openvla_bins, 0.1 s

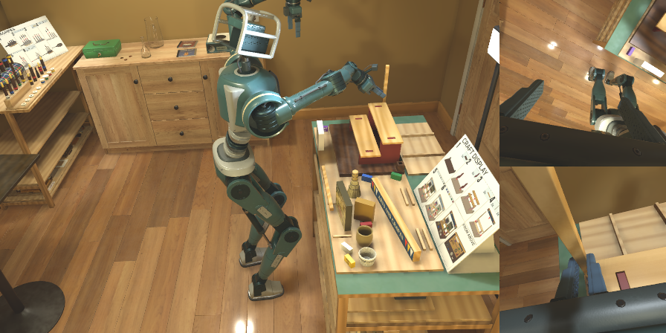R 621 -339 2060, 82 47 32, -3 60 -80, 13. L 210 -645 2085, 9 80 59, 21 57 -80, 110. Base. Camera 2014, -9 -80 -59

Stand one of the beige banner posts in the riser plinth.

128 130 129 128 128 128 19 128 128 128 128 128 128 255 128 128 128
